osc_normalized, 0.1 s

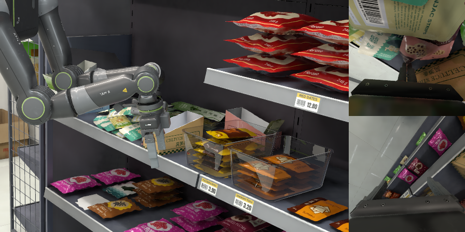R 576 -184 793, 18 10 -98, 2 99 11, 110. L 504 90 752, -1 -36 -93, 100 -3 0, 2. Camera 747 -1667 1287, -9 96 -25, 99 10 5

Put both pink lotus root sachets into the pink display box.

[0.000, 0.000, 0.000, 0.000, 0.000, 0.000, -1.00, -0.006, -0.008, 0.010, 0.000, 0.000, 0.000, 0.94]
